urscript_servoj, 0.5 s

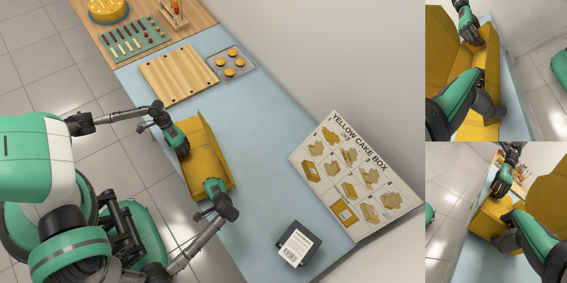R joints 34 22 -15 92 71 -88 -61, 506 -113 800, 3 18 -98, 12 98 18, 15, tips 15 36 123, 21 65 125, 3 66 125, -12 66 121, -28 65 109. L joints 29 33 -22 104 67 -81 -46, 471 138 778, 0 -1 -100, -26 97 -1, 63, tips 15 -8 124, 21 -85 126, 4 -86 126, -13 -87 121, -28 -88 109. Torso joints 208. Base. Camera 330 -482 1965, 22 43 -88, 88 -47 -1
servoj([0.5873, 0.3833, -0.2562, 1.6094, 1.2307, -1.5353, -1.0575]) # right
rq_move(215) # right
set_thumb([0.015, 0.036, 0.123]) # right
set_index([0.021, 0.065, 0.125]) # right
set_middle([0.003, 0.066, 0.125]) # right
set_ring([-0.012, 0.066, 0.121]) # right
set_little([-0.028, 0.065, 0.109]) # right
servoj([0.4997, 0.5824, -0.3793, 1.8133, 1.1611, -1.4169, -0.8039]) # left
rq_move(88) # left
set_thumb([0.015, -0.008, 0.124]) # left
set_index([0.021, -0.085, 0.126]) # left
set_middle([0.004, -0.086, 0.126]) # left
set_ring([-0.013, -0.087, 0.121]) # left
set_little([-0.028, -0.088, 0.109]) # left
set_torso([0.208])
set_base([0.000, 0.000, 0.0000])

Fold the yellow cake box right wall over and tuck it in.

servoj([0.5848, 0.3850, -0.2509, 1.6185, 1.2340, -1.5345, -1.0534]) # right
rq_move(255) # right
set_thumb([0.019, 0.064, 0.109]) # right
set_index([0.020, 0.048, 0.118]) # right
set_middle([0.004, 0.058, 0.121]) # right
set_ring([-0.012, 0.063, 0.120]) # right
set_little([-0.029, 0.063, 0.109]) # right
servoj([0.6059, 0.6031, -0.3708, 1.9001, 1.1906, -1.5671, -0.6650]) # left
rq_move(75) # left
set_thumb([0.015, -0.008, 0.125]) # left
set_index([0.022, -0.085, 0.125]) # left
set_middle([0.003, -0.096, 0.127]) # left
set_base([0.000, 0.000, -0.0005])
